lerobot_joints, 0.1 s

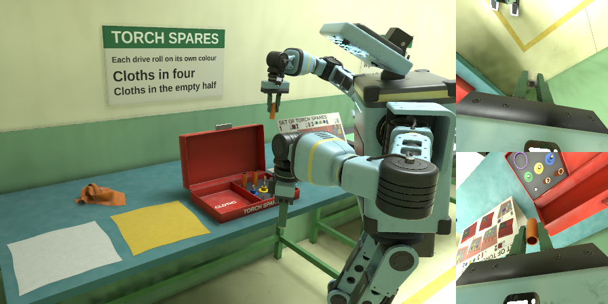R joints 129 58 -104 107 -72 96 -68, 410 -309 337, 1 0 -100, 89 45 1, 23. L joints 96 82 -90 132 -93 88 -130, 304 365 182, 0 1 -100, 0 100 1, 18. Torso joints 514. Base. Camera 276 1241 665, 19 -93 -32, -98 -22 4
{"right_j1.pos": 128.6, "right_j2.pos": 58.0, "right_j3.pos": -104.0, "right_j4.pos": 107.4, "right_j5.pos": -71.9, "right_j6.pos": 96.1, "right_j7.pos": -68.0, "right_grip.pos": 21, "left_j1.pos": 95.5, "left_j2.pos": 82.3, "left_j3.pos": -90.0, "left_j4.pos": 132.2, "left_j5.pos": -92.8, "left_j6.pos": 88.5, "left_j7.pos": -130.2, "left_grip.pos": 17, "t1.pos": 513.6, "forward.pos": 0.0, "left.pos": 0.0, "turn_left.pos": 0.0}

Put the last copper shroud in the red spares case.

{"right_j1.pos": 126.7, "right_j2.pos": 54.6, "right_j3.pos": -103.3, "right_j4.pos": 109.5, "right_j5.pos": -71.8, "right_j6.pos": 93.7, "right_j7.pos": -67.9, "right_grip.pos": 0, "left_j1.pos": 95.5, "left_j2.pos": 82.3, "left_j3.pos": -90.0, "left_j4.pos": 132.1, "left_j5.pos": -92.8, "left_j6.pos": 88.4, "left_j7.pos": -130.2, "left_grip.pos": 12, "t1.pos": 514.1, "forward.pos": 0.0, "left.pos": 0.0, "turn_left.pos": 0.0}
